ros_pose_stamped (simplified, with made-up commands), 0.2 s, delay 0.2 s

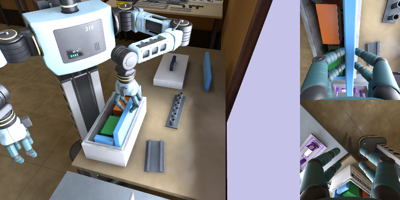R 364 -339 189, 0 0 -100, -100 6 0, 41, tips 19 -29 131, 19 29 131, -19 29 131, -19 -29 131. L 380 37 177, -1 0 -100, 78 63 -1, 15, tips 18 15 130, 19 -16 131, -19 -16 130, -19 15 130. Base. Camera 901 -250 735, -60 45 -66, 60 80 0
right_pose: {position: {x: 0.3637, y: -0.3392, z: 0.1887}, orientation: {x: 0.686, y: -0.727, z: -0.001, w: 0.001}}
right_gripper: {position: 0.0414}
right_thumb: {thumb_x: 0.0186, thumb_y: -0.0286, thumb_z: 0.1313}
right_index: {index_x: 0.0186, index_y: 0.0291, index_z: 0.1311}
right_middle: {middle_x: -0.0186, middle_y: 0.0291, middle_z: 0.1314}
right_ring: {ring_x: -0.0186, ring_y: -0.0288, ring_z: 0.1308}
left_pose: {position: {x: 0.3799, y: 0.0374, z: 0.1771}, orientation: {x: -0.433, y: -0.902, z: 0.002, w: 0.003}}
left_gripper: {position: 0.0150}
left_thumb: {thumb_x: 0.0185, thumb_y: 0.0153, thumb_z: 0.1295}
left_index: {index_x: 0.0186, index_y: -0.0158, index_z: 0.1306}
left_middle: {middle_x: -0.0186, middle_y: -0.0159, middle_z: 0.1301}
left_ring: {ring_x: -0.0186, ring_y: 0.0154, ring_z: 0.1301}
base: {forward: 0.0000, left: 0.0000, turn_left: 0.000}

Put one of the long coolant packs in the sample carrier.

right_pose: {position: {x: 0.3634, y: -0.3390, z: 0.1888}, orientation: {x: 0.686, y: -0.727, z: 0.000, w: 0.001}}
right_index: {index_x: 0.0186, index_y: 0.0291, index_z: 0.1312}
right_middle: {middle_x: -0.0186, middle_y: 0.0290, middle_z: 0.1314}
right_ring: {ring_x: -0.0186, ring_y: -0.0287, ring_z: 0.1309}
left_pose: {position: {x: 0.3803, y: 0.0374, z: 0.1708}, orientation: {x: -0.432, y: -0.902, z: 0.000, w: 0.004}}
left_gripper: {position: 0.0002}
left_thumb: {thumb_x: 0.0185, thumb_y: -0.0112, thumb_z: 0.1146}
left_index: {index_x: 0.0186, index_y: 0.0250, index_z: 0.1023}
left_middle: {middle_x: -0.0186, middle_y: 0.0229, middle_z: 0.1028}
left_ring: {ring_x: -0.0186, ring_y: -0.0234, ring_z: 0.1028}
base: {forward: 0.0000, left: -0.0001, turn_left: 0.000}
